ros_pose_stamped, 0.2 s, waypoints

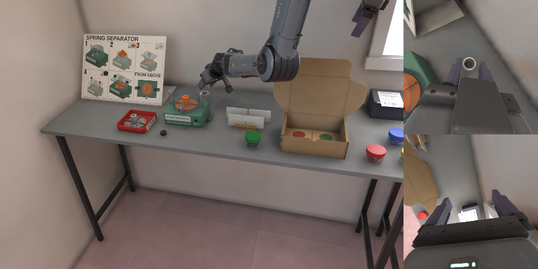R 304 -57 336, 28 19 -94, 89 -43 18, 94. L 495 466 83, 64 31 -70, 44 -90 0, 42. Base. Camera -763 559 697, 82 -4 -57, -9 -99 -7
right_pose: {position: {x: 0.3041, y: -0.0568, z: 0.3355}, orientation: {x: -0.828, y: -0.534, z: -0.173, w: 0.006}}
right_gripper: {position: 0.0940}
left_pose: {position: {x: 0.4951, y: 0.4660, z: 0.0831}, orientation: {x: -0.899, y: -0.207, z: -0.375, w: 0.088}}
left_gripper: {position: 0.0425}
base: {forward: 0.0000, left: 0.0000, turn_left: 0.000}

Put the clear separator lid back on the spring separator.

right_pose: {position: {x: 0.3039, y: -0.0566, z: 0.3354}, orientation: {x: -0.828, y: -0.534, z: -0.173, w: 0.006}}
left_pose: {position: {x: 0.4951, y: 0.4660, z: 0.0771}, orientation: {x: -0.899, y: -0.207, z: -0.375, w: 0.088}}
base: {forward: 0.0000, left: 0.0001, turn_left: 0.000}
